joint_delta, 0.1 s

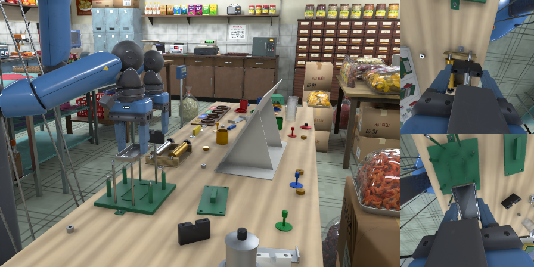R joints -22 -8 120 0 -112 -56, 354 -105 990, 1 0 -100, 98 -21 1, 49. L joints -1 -12 117 0 -105 -109, 356 214 952, -1 0 -100, -95 32 1, 71. Torso joints 829. Base. Camera 546 -941 1273, -3 96 -28, 100 3 1

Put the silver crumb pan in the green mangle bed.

R415460534500504597494 L500500500500500500494 B500500500
